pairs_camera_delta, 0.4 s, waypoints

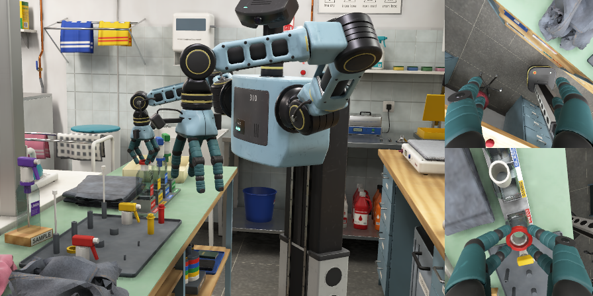R -289 43 2119, 4 97 25, 92 7 -39, 24, tips 19 -19 131, 19 21 131, -19 21 131, -19 -20 131. L -50 57 1094, -2 99 17, -43 -16 89, 112, tips 19 66 131, 19 -66 131, -19 -66 131, -19 66 131. Base. Camera 599, 2 -99 -16

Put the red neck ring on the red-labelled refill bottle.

R: position x=-1 y=+23 z=+4 rotation rx=-4.2 ry=+5.2 rz=+3.9 grip=-14 thumb thumb_x=+0 thumb_y=+4 thumb_z=-1 index index_x=+1 index_y=-7 index_z=-2 middle middle_x=+1 middle_y=-7 middle_z=-2 ring ring_x=+1 ring_y=+6 ring_z=-2 | L: position x=+0 y=+0 z=+0 | base forward=+0 left=+0 turn_left=+0.0
